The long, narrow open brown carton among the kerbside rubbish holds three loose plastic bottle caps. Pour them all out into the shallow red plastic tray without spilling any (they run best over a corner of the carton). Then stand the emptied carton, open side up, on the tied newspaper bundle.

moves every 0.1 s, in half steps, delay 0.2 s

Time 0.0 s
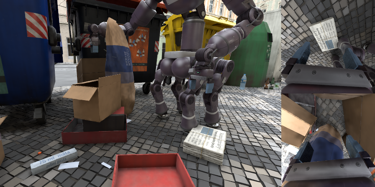C513 R404488559501600500453500588094e470430611 L580538436500600500453500588094e647442461

hold
R500496500 L497498499
R497494499e496506506 Le504504498
Re493516512 L497498499e505508497
Re491526518 Le510512497
Re487528520 Le512512497
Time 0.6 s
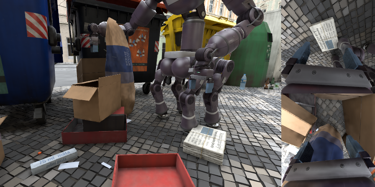C513 R404487559501600500453500588094e470432612 L580538436500600500453500588094e648443461

R498494501e487528520 Le512514497
R498498501e487530520 Le511514495
Re488528517 Le511512495
R500500500e491526513 L500500500e509510496
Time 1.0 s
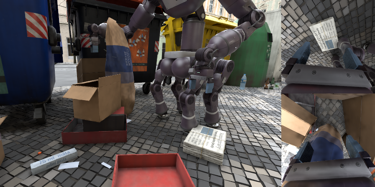C513 R404487559501600500453500588094e468436615 L580538436500600500453500588094e649445461

R500500500e492520511 Le508508498
Re495516507 L503502501
R500504500
R500500500
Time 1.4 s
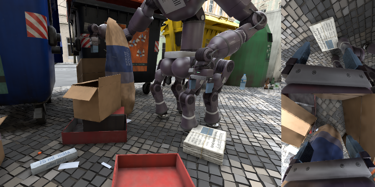C513 R404488559501600501453500588094e465443618 L580538436500600500453500588094e651448460

hold
hold
L501502502
hold
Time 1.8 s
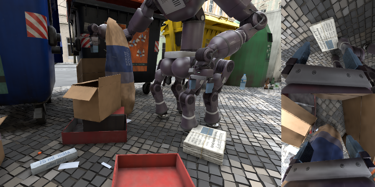C513 R404488559501600500453500588094e465443618 L580538435500600500453500588094e651448459

L492502493502498499460
L476504478504496498460
L456506464504492498460
L438506455505488497500
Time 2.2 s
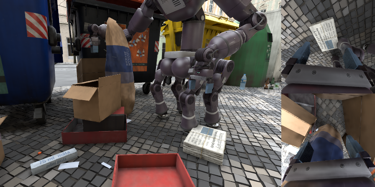C513 R404488559501600500453500588094e465443618 L578539434500600501452499587094e650450458

L424504450506486495462
L413502449508486494500
L405500456508484494500
L400496460509482496500
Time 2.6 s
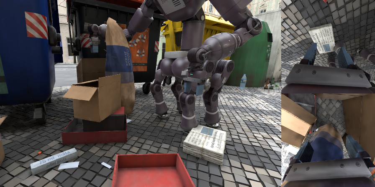C513 R404488559501600500453500588094e465443618 L565540425502600505445497583053e641457452

L399492467509482496500
L398490474510484493500
L395488482510484493500
L394484488509484496500
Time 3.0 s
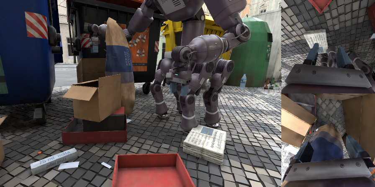C513 R404488559501600500453500588094e465443618 L544539417505599512435494575051e622467444

L394480494509484496500
L394478501508484494500
L394478507508484494500
L394476512507484496500
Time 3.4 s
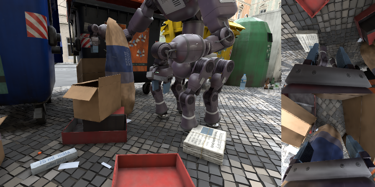C513 R404488559501600500453500588094e465443618 L522535415508598520426492567051e600473439

L396474515507486496500
L397474522509486496500
L399474525509486496500
L399472530507486496500
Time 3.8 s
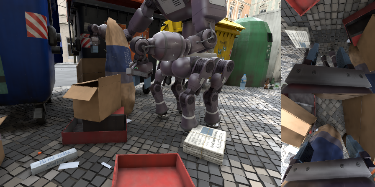C513 R404488559501600500453500588094e465443618 L500530418509596526419492558051e579475438

L400470532506486495500
L401472535506486495500
L403472539507486496500
L403472543507486496500
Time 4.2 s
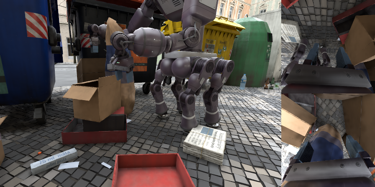C513 R404488559501600500453500588094e465443618 L479524425509594533413492548051e558473440

L405472547507488496500
L407474550505488497500
L412480552505488497500
L417484554505490497500
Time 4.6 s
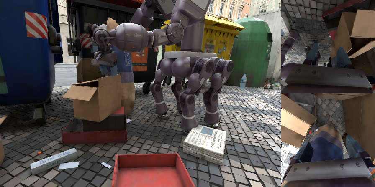C513 R404488559501600500453500588094e465443618 L459518434509592538409492540051e539467443

L435494550505492497500
L456506542504494498500
L475512526
L488508512500498500500
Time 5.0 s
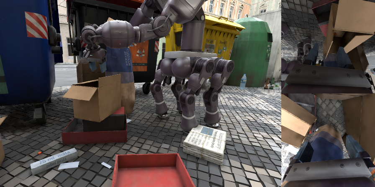C513 R404488559501600500453500588094e465443618 L443516445508590542406493533051e523459447

hold
hold
hold
hold
L504516507
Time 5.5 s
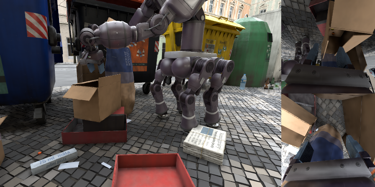C513 R404488559501600500453500588094e465443618 L441517448508590543405493532051e519457449

L503532516
L506550526500498500500
L504556527500498500482
L507560528
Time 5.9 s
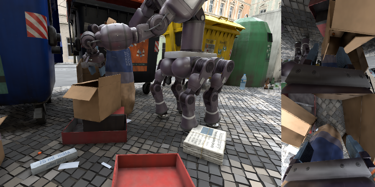C513 R404488559501600500453500588094e465443618 L441522450508590543405493532051e519457450

L504554527500500500465
L505544524
L504534518498498501500
L502520508
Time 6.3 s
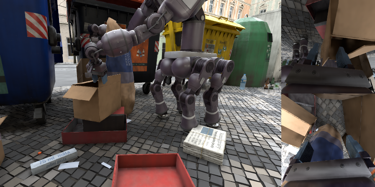C513 R404488559501600500453500588094e465443618 L443534456508590543405494531045e516455451

hold
hold
L502500499500500500484
hold
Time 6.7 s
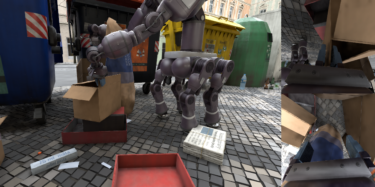C513 R404488559501600500453500588094e465443618 L443537458507590542405493530016e514453452

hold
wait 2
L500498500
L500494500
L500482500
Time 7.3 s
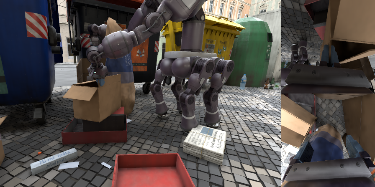C513 R404488559501600500453500588094e465443618 L443537458507590543405493530003e515454452

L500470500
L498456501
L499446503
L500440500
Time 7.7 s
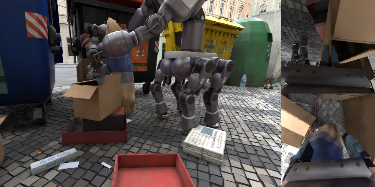C513 R404488559501600500453500588094e465443618 L443534457508591541405494530003e517456453

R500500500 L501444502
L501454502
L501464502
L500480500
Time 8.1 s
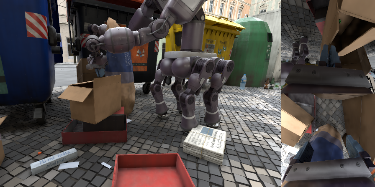C513 R404488559501600500453500588094e465443618 L443522457507590542405493530007e523460455

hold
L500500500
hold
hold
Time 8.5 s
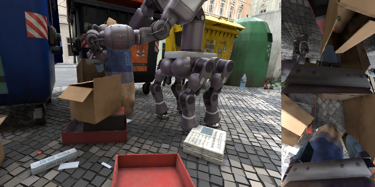C513 R404488559501600500453500588094e465443618 L443517458507590542405493530000e524461455

L500500500500500500540
L500500500500500500540
L500500500500500500540
L500500500500500500540
L500500500500500500535
hold
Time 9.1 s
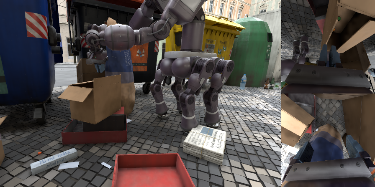C513 R404488559501600500453500588094e465443618 L443517458507590542405493530017e524461455

hold
hold
L496502493498502501500
L490510476493504504500
